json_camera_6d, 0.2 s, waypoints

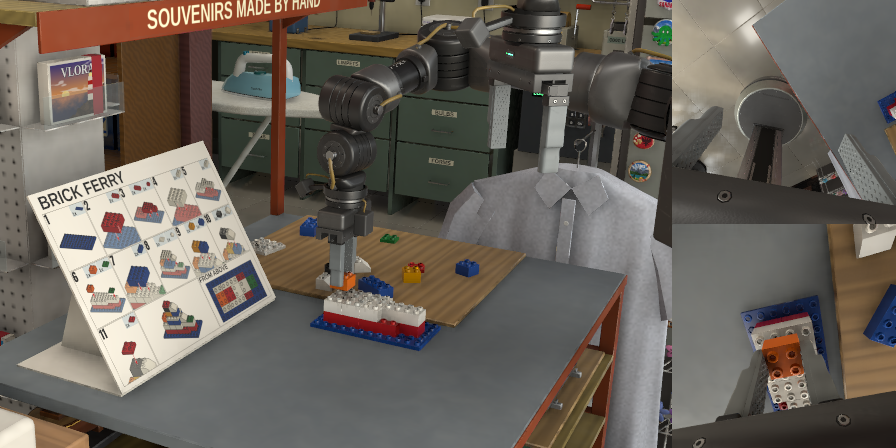R 10 84 1606, -3 96 29, 44 -25 86, 30. L 209 -84 1103, -3 95 30, -31 -29 91, 110. Base. Camera 639, 3 -95 -30
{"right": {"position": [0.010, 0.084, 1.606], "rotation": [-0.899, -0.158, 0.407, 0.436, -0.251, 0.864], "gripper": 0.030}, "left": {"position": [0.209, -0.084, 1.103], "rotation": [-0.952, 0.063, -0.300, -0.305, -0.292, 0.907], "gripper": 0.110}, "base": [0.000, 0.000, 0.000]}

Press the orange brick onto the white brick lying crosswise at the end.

{"right": {"position": [0.010, 0.085, 1.607], "rotation": [-0.899, -0.158, 0.407, 0.436, -0.252, 0.864], "gripper": 0.018}, "left": {"position": [0.209, -0.084, 1.102], "rotation": [-0.952, 0.063, -0.300, -0.305, -0.292, 0.906], "gripper": 0.110}, "base": [0.000, 0.000, 0.001]}
